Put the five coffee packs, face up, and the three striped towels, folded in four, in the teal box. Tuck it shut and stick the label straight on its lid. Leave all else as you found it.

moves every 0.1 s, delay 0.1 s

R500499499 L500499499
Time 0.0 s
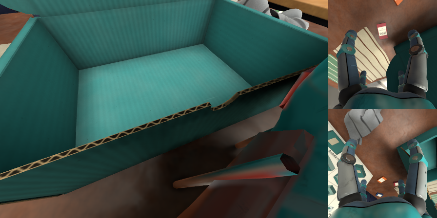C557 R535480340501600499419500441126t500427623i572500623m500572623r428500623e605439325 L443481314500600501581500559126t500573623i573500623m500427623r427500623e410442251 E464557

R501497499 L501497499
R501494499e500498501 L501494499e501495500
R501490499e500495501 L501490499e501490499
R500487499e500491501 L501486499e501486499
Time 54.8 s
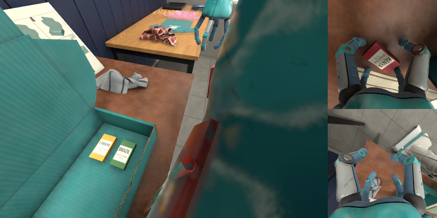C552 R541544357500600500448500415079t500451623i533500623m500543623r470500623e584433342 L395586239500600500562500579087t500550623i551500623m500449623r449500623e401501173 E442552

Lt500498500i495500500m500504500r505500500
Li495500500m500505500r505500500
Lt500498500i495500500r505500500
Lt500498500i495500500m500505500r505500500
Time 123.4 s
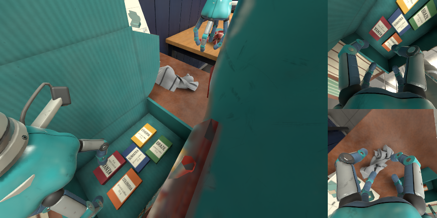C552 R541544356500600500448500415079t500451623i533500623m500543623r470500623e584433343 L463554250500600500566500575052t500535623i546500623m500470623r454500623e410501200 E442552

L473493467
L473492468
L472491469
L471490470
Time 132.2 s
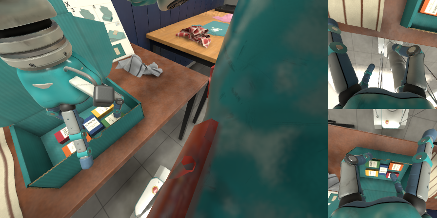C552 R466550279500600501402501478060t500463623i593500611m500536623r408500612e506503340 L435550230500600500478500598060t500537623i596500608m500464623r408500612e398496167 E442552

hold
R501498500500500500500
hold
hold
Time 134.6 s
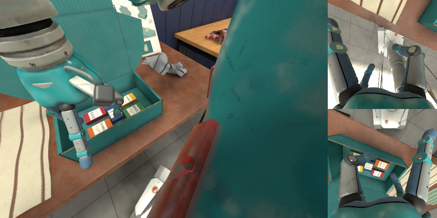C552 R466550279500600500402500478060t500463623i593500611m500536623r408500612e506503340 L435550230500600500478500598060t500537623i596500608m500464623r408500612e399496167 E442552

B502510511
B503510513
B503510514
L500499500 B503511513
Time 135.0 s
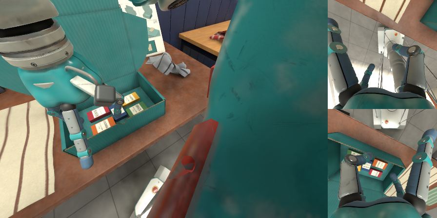C552 R466550280500600500402500478060t500463623i593500611m500536623r408500612e506504340 L435550230500600500478500598060t500537623i596500608m500464623r408500612e399496167 E442552

B503511516
B503512516
B503513516
B503513517
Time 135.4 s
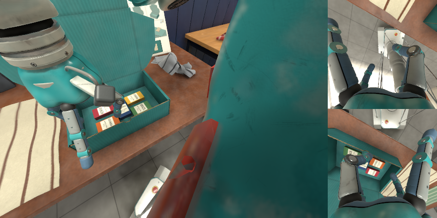C552 R466550280500600500402500478060t500463623i593500611m500536623r408500612e506503340 L435550230500600500478500598060t500537623i596500608m500464623r408500612e399496167 E442552

B503514517
B503515517
B503516517
B502516517
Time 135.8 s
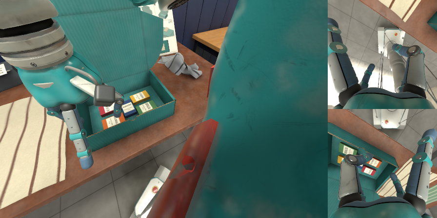C552 R466550280500600500402500478060t500463623i593500611m500536623r408500612e506503340 L435550230500600500478500598060t500537623i596500608m500464623r408500612e399496167 E442552

B502517516
R501498499 B503517518
B503518515
B502519512
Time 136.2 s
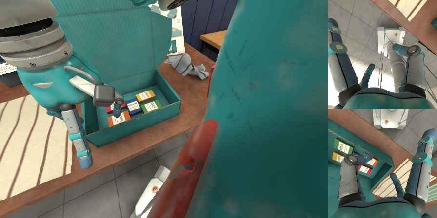C552 R466550279500600500402500478060t500463623i593500611m500536623r408500612e506503340 L435550230500600500478500598060t500537623i596500608m500464623r408500612e399496167 E442552

B502519514
L502498498 B502520515
B502521512
B502521511
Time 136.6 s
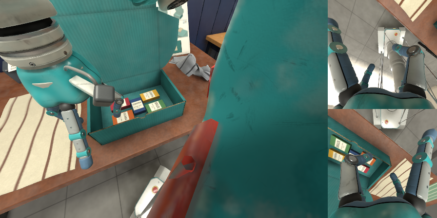C552 R466550279500600500402500478060t500463623i593500611m500536623r408500612e506503340 L435550229500600500478500598060t500537623i596500608m500464623r408500612e399496167 E442552

R501499499 B502522509
B501522507
B501523505
B502523506
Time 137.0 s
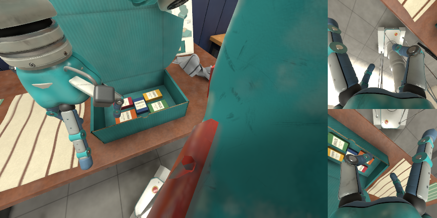C552 R466550279500600500402500478060t500463623i593500611m500536623r408500612e506504340 L435550230500600500478500598060t500537623i596500608m500464623r408500612e398496167 E442552

B502523504
hold
hold
R501499500
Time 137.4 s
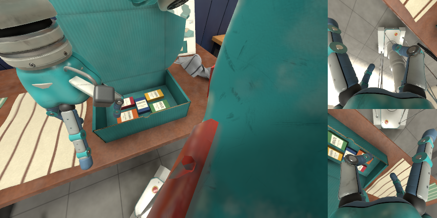C552 R466550279500600500402500478060t500463623i593500611m500536623r408500612e506504340 L435550230500600500478500598060t500537623i596500608m500464623r408500612e398496167 E442552

B501523500
B501523501
B501523503
B501523504
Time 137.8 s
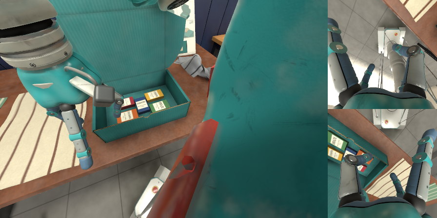C552 R466550279500600500402500478060t500463623i593500611m500536623r408500612e506504340 L435550230500600500478500598060t500537623i596500608m500464623r408500612e398496167 E442552

B501524506
B501524506
B502524506
B502524507
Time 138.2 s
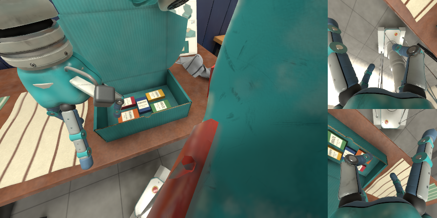C552 R466550279500600500402500478060t500463623i593500611m500536623r408500612e506504340 L435550230500600500478500598060t500537623i596500608m500464623r408500612e398496167 E442552

B501525503
B501525504
B501525507
B501525508
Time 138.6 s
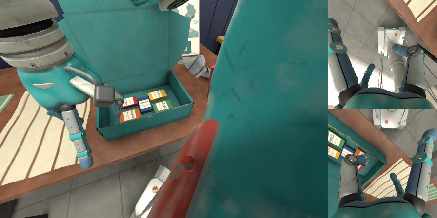C552 R466550279500600500402500478060t500463623i593500611m500536623r408500612e506504339 L435550230500600500478500598060t500537623i596500608m500464623r408500612e399496166 E442552

B501525509
B501526508
B501526508
B501526509
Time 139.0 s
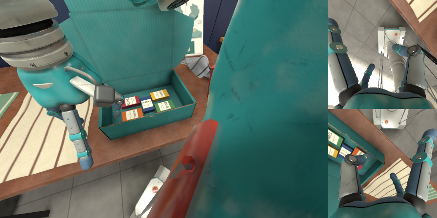C552 R466550279500600500402500478060t500463623i593500611m500536623r408500612e506504339 L435550229500600500478500598060t500537623i596500608m500464623r408500612e399496166 E442552

B501527509
B501527509
B501528508
B501528508
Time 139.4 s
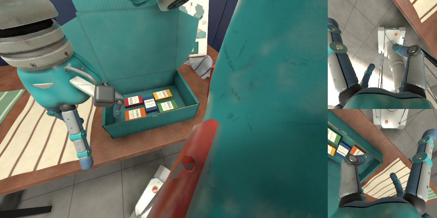C552 R466550279500600500402500478060t500463623i593500611m500536623r408500612e506504340 L435550229500600500478500598060t500537623i596500608m500464623r408500612e399496166 E442552

B501529508
B500529508
B500529508
B501529511
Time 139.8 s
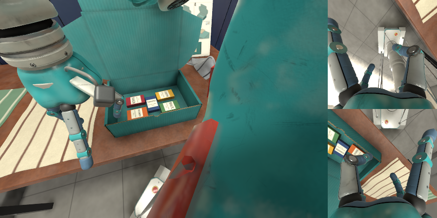C552 R466550279500600500402500478060t500463623i593500611m500536623r408500612e506504340 L435550230500600500478500598060t500537623i596500608m500464623r408500612e398496167 E442552

B501530510
B500531506
B500531507
B501531510
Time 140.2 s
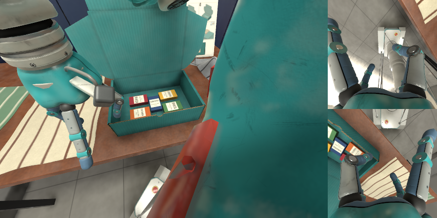C552 R466550279500600500402500478060t500463623i593500611m500536623r408500612e506504340 L435550230500600500478500598060t500537623i596500608m500464623r408500612e398496166 E442552

B501531508
B500532504
B500532505
B500532508
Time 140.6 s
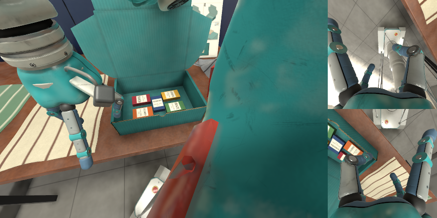C552 R466550279500600500402500478060t500463623i593500611m500536623r408500612e506504340 L435550230500600500478500598060t500537623i596500608m500464623r408500612e398496166 E442552

B500533507
B500533507
B500533506
B500533505
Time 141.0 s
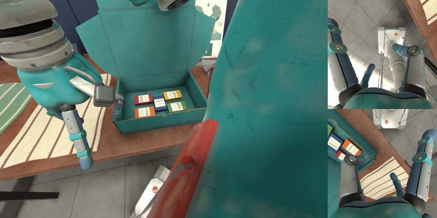C552 R466550279500600500402500478060t500463623i593500611m500536623r408500612e506504339 L435550229500600500478500598060t500537623i596500608m500464623r408500612e399496166 E442552

B500534505
B500534504
B500534503
B500534502
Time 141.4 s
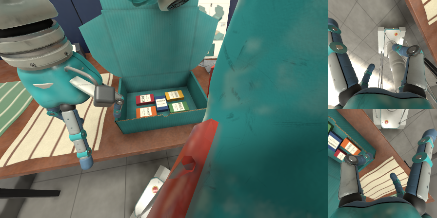C552 R466550279500600500402500478060t500463623i593500611m500536623r408500612e506504340 L435550229500600500478500598060t500537623i596500608m500464623r408500612e399496166 E442552

B499534502
hold
B500534503
hold
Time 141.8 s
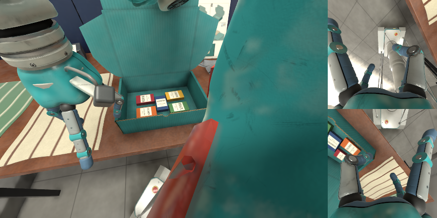C552 R466550279500600500402500478060t500463623i593500611m500536623r408500612e506504340 L435550230500600500478500598060t500537623i596500608m500464623r408500612e398496167 E442552

B500535504
B499535515
R500499499 B499535531
B500536548
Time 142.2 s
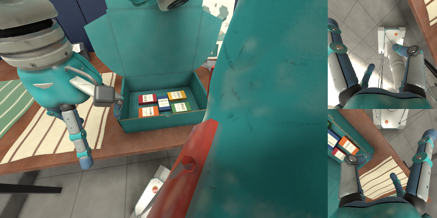C552 R466550279500600500402500478060t500463623i593500611m500536623r408500612e506504339 L435550230500600500478500598060t500537623i596500608m500464623r408500612e398496167 E442552

L499499498 B501537553
B501539551
B501541553
B501544553
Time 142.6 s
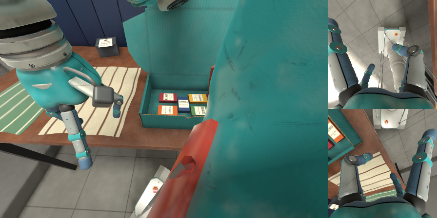C552 R466550279500600500402500478060t500463623i593500611m500536623r408500612e505504339 L434550229500600500478500598060t500537623i596500608m500464623r408500612e398496166 E442552

B501546554
R499499499 B501548552
B501551547
B501553539
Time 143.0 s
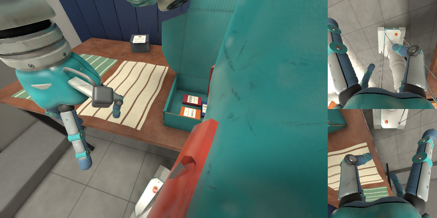C552 R466550279500600500402500478060t500463623i593500611m500536623r408500612e505504339 L434550229500600500478500598060t500537623i596500608m500464623r408500612e398496166 E442552

B500555530
B499557519
L501499500 B498559507
R501498500 B497560495
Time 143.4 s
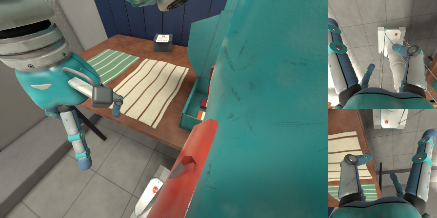C552 R466550279500600500402500478060t500463623i593500611m500536623r408500612e506504339 L435550229501600500478500598060t500537623i596500608m500464623r408500612e399496166 E442552

R502498500 B499561491
B506560493
B516560484
L497500502500500500500 B526560480
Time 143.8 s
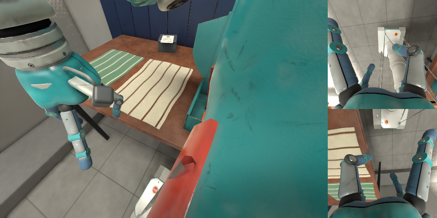C552 R466550279500600500402500478060t500463623i593500611m500536623r408500612e505504340 L434550229500600500478500598060t500537623i596500608m500464623r408500612e398496167 E442552

B535559479
B543558479
B551557478
B556556478
